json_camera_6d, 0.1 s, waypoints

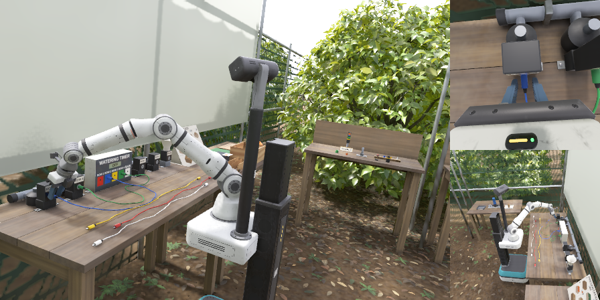R -714 188 1411, -50 79 35, 39 -16 91, 30. Base. Camera 620, 11 -97 -21
{"arm": {"position": [-0.714, 0.188, 1.411], "rotation": [-0.775, -0.590, 0.228, 0.387, -0.156, 0.909], "gripper": 0.030}, "base": [0.000, 0.000, 0.000]}

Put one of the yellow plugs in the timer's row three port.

{"arm": {"position": [-0.697, 0.172, 1.400], "rotation": [-0.777, -0.587, 0.229, 0.388, -0.159, 0.908], "gripper": 0.030}, "base": [0.000, 0.000, 0.000]}
